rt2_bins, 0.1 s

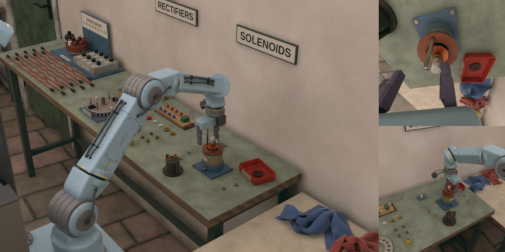R 665 88 139, 0 0 -100, 100 0 0, 64. Camera -399 -1164 1080, 53 70 -48, 79 -61 -1

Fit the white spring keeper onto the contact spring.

0 129 128 137 128 128 128 28
